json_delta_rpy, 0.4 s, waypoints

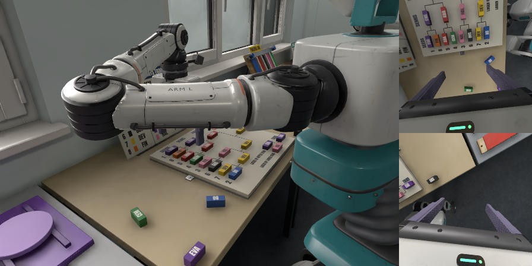R 340 -419 175, 0 0 -100, -20 -98 0, 128. L 350 318 177, 0 0 -100, -91 -43 0, 128. Base. Camera -248 570 488, 80 -42 -43, -48 -88 -4

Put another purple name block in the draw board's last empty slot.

{"right": {"position": {"x": 0.0, "y": -0.3, "z": -0.2}}, "left": {"position": {"x": -0.3, "y": 2.2, "z": 0.3}, "rotation": {"roll": 0.4, "pitch": 0.1, "yaw": 0.1}}, "base": {"forward": -0.1, "left": 0.0, "turn_left": 0.0}}
